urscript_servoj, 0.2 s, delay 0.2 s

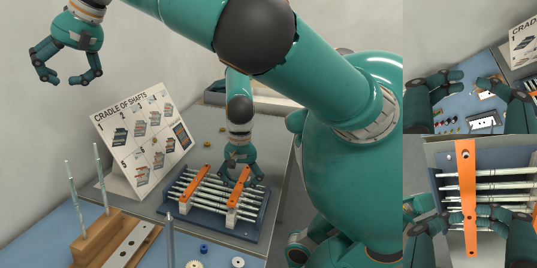R joints 116 7 -86 92 97 -76 107, 283 171 83, -7 0 -100, 100 0 -7, 16, tips 0 -18 129, 12 16 130, -12 16 130. L joints 139 84 -101 79 -82 78 -99, 615 410 411, 51 10 -86, -43 -83 -35, 19, tips 0 18 129, 12 -17 131, -12 -17 130. Torso joints 439. Base. Camera 153 796 554, 34 -83 -43, -93 -38 1
servoj([2.0183, 0.1247, -1.4990, 1.6052, 1.6937, -1.3235, 1.8722]) # right
rq_move(222) # right
set_thumb([0.000, -0.018, 0.129]) # right
set_index([0.012, 0.016, 0.130]) # right
set_middle([-0.012, 0.016, 0.130]) # right
servoj([2.4175, 1.4652, -1.7556, 1.3731, -1.4353, 1.3598, -1.7355]) # left
rq_move(217) # left
set_thumb([0.000, 0.018, 0.129]) # left
set_index([0.012, -0.017, 0.131]) # left
set_middle([-0.012, -0.017, 0.130]) # left
set_torso([0.439])
set_base([0.000, 0.000, 0.0000])

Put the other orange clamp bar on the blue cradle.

servoj([2.0026, 0.1101, -1.5190, 1.5957, 1.6757, -1.3151, 1.8752]) # right
rq_move(252) # right
set_thumb([0.000, 0.000, 0.118]) # right
set_index([0.012, 0.000, 0.121]) # right
set_middle([-0.012, 0.000, 0.120]) # right
set_thumb([0.000, 0.019, 0.129]) # left
set_index([0.012, -0.018, 0.131]) # left
set_base([0.000, 0.000, 0.0002])
